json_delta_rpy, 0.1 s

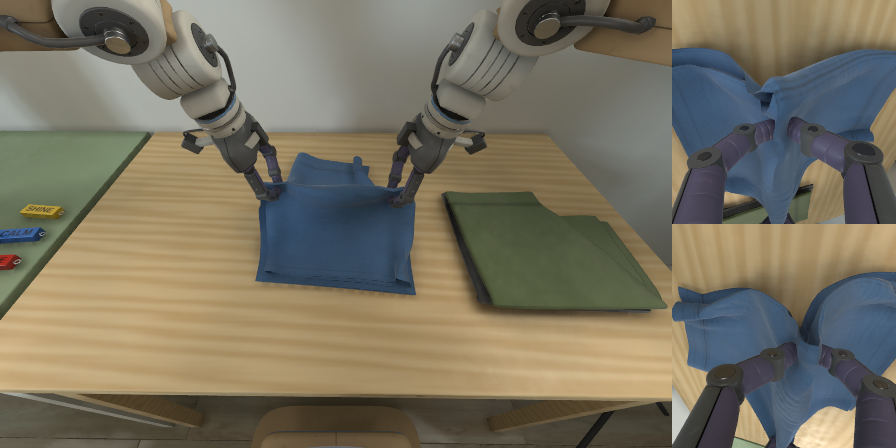R 486 -99 915, 23 25 -94, -97 0 -24, 4, tips 0 5 143, 0 26 145. L 486 105 915, 23 -26 -94, 97 0 24, 1, tips 0 8 143, 0 -10 142. Base. Head 0 49. Camera 115 0 1237, 66 0 -75, 0 -100 0

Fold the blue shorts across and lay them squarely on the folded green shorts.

{"right": {"position": {"x": 0.8, "y": 0.1, "z": 2.3}, "rotation": {"roll": 0.0, "pitch": -0.2, "yaw": 0.0}, "grip": 0.00}, "left": {"position": {"x": 0.3, "y": -0.1, "z": 1.8}, "rotation": {"roll": 0.0, "pitch": -0.2, "yaw": 0.0}, "grip": 0.00}}
